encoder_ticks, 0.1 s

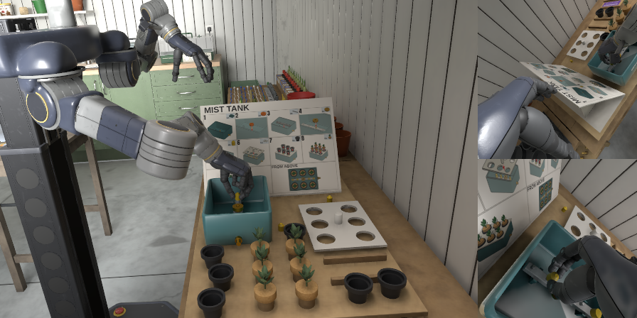R joints 29 76 -108 112 32 -77 91, 435 -45 78, 0 0 -100, 100 9 0, 8, tips 15 34 124, 24 58 125, 6 56 125, -10 43 56, -22 42 51. L joints 87 94 -36 130 114 -93 29, 300 226 360, 0 0 -100, -92 40 0, 96, tips 15 12 123, 21 -106 124, 4 -106 125, -13 -107 122, -28 -104 102. Torso joints 562. Base. Camera 477 -1002 560, -3 93 -37, 100 1 -6
2374,2915,817,3325,2411,1174,3084,8,15,34,124,24,58,125,6,56,125,-10,43,56,-22,42,51,3040,3120,1640,3526,3341,986,2379,96,15,12,123,21,-106,124,4,-106,125,-13,-107,122,-28,-104,102,562,0,0,2048

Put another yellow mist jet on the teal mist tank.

2374,2905,807,3319,2398,1180,3087,0,15,44,121,23,52,123,6,51,123,-10,42,56,-21,41,51,3040,3120,1640,3526,3341,986,2379,96,15,12,123,21,-106,124,4,-106,125,-13,-107,122,-28,-104,102,562,0,0,2048
